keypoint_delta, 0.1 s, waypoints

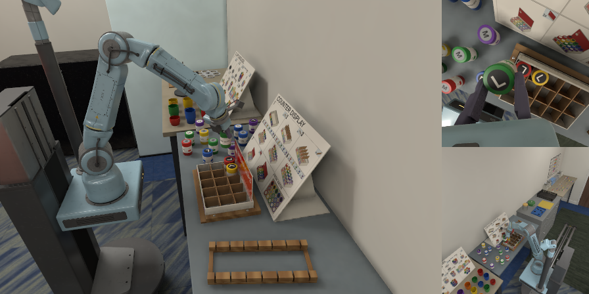R 7 524 944, 29 91 30, 72 -1 -69, 41. Base. Camera 694, -2 52 85, 100 4 0

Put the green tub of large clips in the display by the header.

R510517408506499496493500509 B500500500
